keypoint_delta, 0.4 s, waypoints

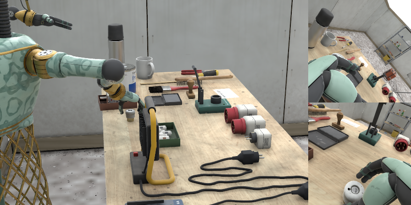R -100 677 1817, -8 91 42, 98 0 19, 53, tips 13 8 105, 18 72 106, 3 74 105. L -372 376 2001, 77 11 -63, -57 -32 -76, 81, tips 13 10 103, 18 -89 104, 3 -89 105. Camera 718, -1 33 94, 100 2 0

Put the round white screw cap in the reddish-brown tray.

R499503500497501499506501500t500499500i500499500m500499500 L500500500500500499500500499
